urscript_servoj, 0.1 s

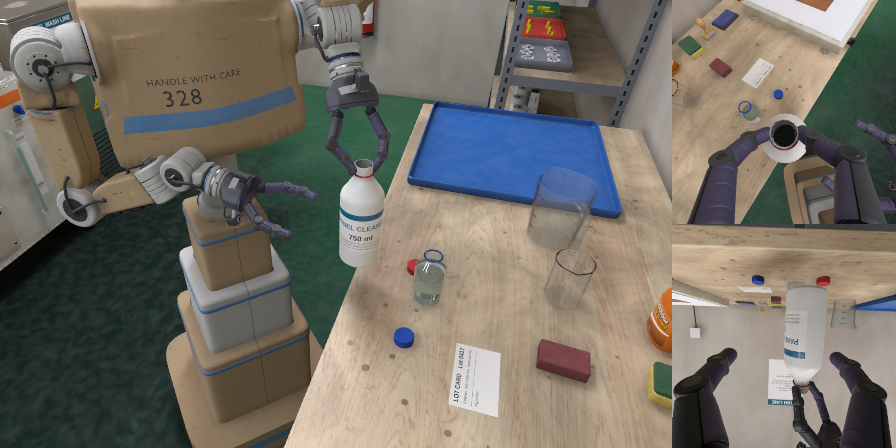R joints 0 6 -48 125 6 -43 -89, 371 56 172, 71 67 -21, -69 72 0, 109, tips 0 -63 146, 0 62 147. L joints 135 24 -110 130 -67 -4 -86, 418 162 271, 57 -9 -82, -17 -99 -1, 24, tips 0 21 145, 0 -20 146. Torso joints 588. Camera 1027 -214 690, -70 37 -61, 46 89 1
servoj([0.0023, 0.0997, -0.8450, 2.1824, 0.0974, -0.7453, -1.5606]) # right
rq_move(34) # right
set_thumb([0.000, -0.063, 0.146]) # right
set_index([0.000, 0.062, 0.147]) # right
servoj([2.3600, 0.4242, -1.9284, 2.2634, -1.1615, -0.0751, -1.4933]) # left
rq_move(207) # left
set_thumb([0.000, 0.021, 0.145]) # left
set_index([0.000, -0.020, 0.146]) # left
set_torso([0.588])

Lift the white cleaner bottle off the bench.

servoj([0.0014, 0.1012, -0.8450, 2.1822, 0.0963, -0.7421, -1.5595]) # right
set_thumb([0.000, -0.064, 0.146]) # right
set_index([0.000, 0.063, 0.147]) # right
servoj([2.3067, 0.2993, -1.9184, 2.2174, -1.1472, -0.1229, -1.4371]) # left
rq_move(236) # left
set_thumb([0.000, -0.013, 0.127]) # left
set_index([0.000, 0.025, 0.117]) # left
